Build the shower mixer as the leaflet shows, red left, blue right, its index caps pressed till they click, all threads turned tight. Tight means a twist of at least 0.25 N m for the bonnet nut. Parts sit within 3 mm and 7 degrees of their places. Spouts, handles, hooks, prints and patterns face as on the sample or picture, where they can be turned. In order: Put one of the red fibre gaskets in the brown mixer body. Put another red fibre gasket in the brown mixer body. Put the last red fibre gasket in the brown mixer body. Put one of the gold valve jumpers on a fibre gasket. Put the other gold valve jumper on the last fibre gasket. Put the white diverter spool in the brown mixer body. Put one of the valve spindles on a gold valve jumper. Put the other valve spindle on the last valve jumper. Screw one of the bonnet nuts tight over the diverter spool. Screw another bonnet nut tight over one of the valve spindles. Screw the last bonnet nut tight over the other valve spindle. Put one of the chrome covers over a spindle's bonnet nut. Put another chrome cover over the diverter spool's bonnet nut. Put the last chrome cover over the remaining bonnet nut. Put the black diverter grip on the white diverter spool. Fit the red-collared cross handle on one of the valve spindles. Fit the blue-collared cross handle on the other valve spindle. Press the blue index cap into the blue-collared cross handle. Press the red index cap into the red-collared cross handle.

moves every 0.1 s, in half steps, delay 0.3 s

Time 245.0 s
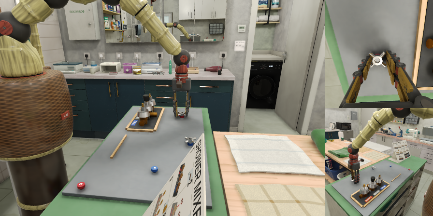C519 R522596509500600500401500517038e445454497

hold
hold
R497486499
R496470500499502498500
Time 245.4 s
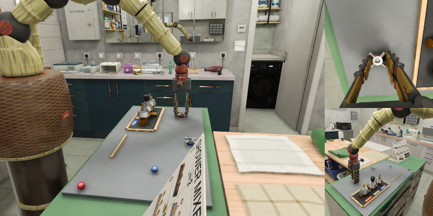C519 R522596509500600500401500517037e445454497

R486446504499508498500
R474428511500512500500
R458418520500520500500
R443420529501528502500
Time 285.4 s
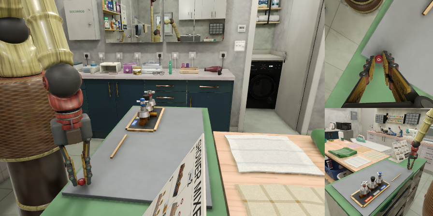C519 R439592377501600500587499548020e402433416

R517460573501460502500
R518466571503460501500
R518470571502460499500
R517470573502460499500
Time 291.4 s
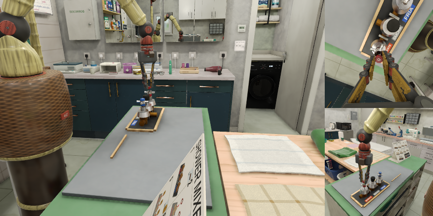C519 R480563530500600500407500464020e414413506

R501508490
R500508496
R497506499
hold
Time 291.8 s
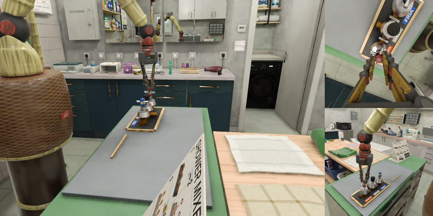C519 R481564528500600500407500464020e415414505

R496500498
hold
hold
hold
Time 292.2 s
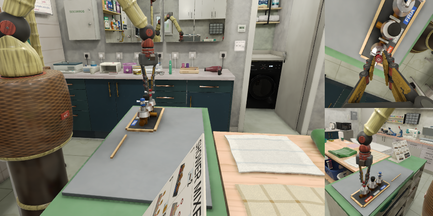C519 R481566528500600500407500464020e416415505

R497498499500500500513
hold
hold
hold
hold
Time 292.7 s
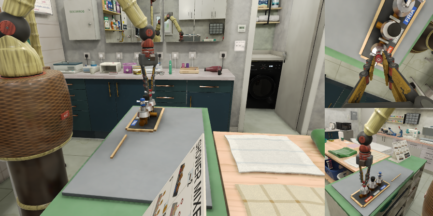C519 R481566528500600500407500464020e416416505

hold
hold
hold
hold
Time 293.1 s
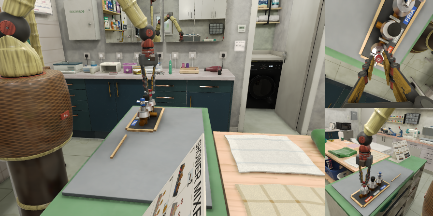C519 R481566528500600500407500464028e416416506

hold
R495490496
R493486495500500500467
R491484496
R491486496
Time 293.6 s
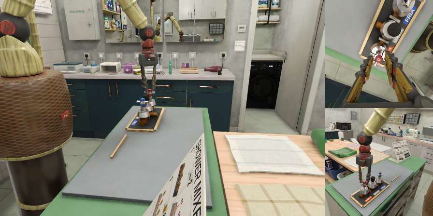C519 R481566528500600500407500464033e416416506

R495490499
R496494498
hold
hold
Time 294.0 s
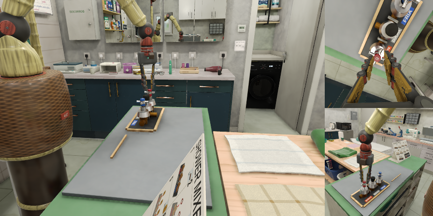C519 R479564527500600500407500464024e414414505

hold
hold
hold
R497500499
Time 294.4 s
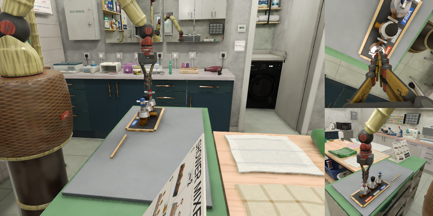C519 R479564527500600500407500464000e414414505

R496502500
R496502500
R497500499
R498500497
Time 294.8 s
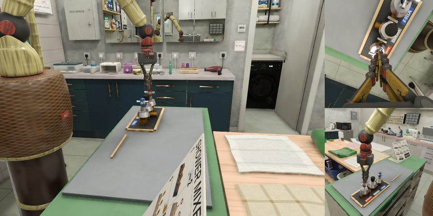C519 R479564527500600500407500464000e414414505

R498500497
hold
hold
R496500498
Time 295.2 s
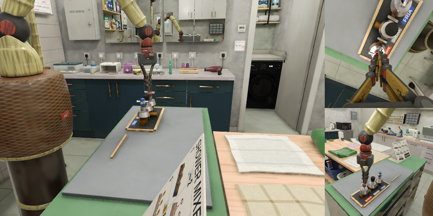C519 R479565527500600500407500464000e415414505

R495502499
hold
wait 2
R496504498
hold
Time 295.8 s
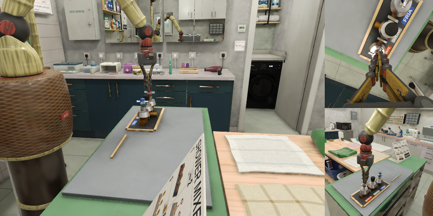C519 R479565527500600500407500464000e415414505

hold
R495506496
R495508496
hold
hold
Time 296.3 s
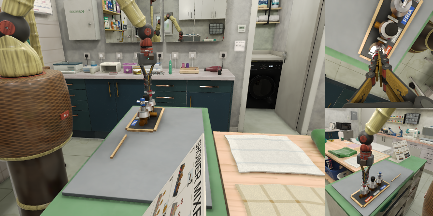C519 R479565527500600500407500464000e415414505

R496498498
R497488499500500500540
R497480499500500500540
R496468498500500500540
R493452495500500500540
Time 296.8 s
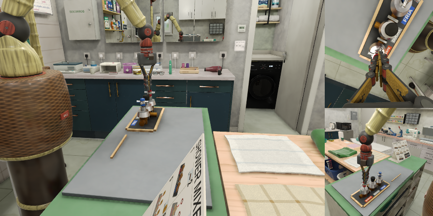C519 R479565527500600500407500464000e415415505

R491432496500500500540
R480416493500500500540
R471410489500500500540
R461414485500500500540
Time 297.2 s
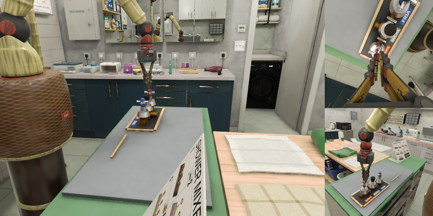C519 R479560527500600500407500464006e412411504

R459422485500500500540
R462438487500500500540
R471452489498500501540
R480468493499500503540
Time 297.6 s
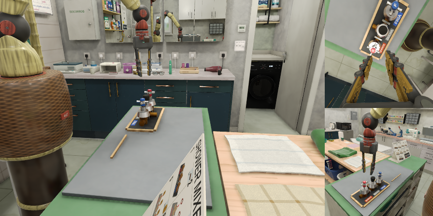C519 R474543525500600500407500464041e400401500

R490478494501500502540
R493488495501500502533
R495494496500500500500
hold
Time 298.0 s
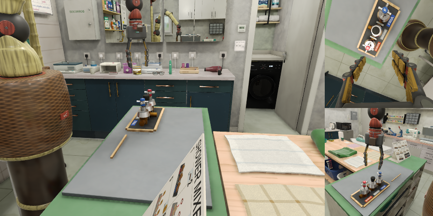C519 R468533524501600500407500464077e391395497

hold
R497496499
hold
hold
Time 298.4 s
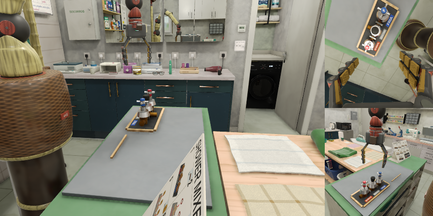C519 R467532523500600500407500464110e390394497

hold
hold
hold
hold
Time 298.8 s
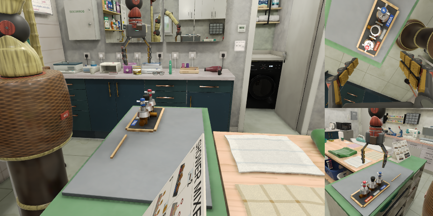C519 R467532523500600500407500464110e390394497

hold
hold
hold
hold
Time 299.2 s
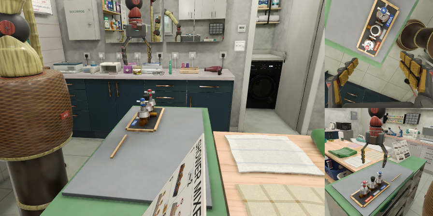C519 R467532523500600500407500464110e390394497

done
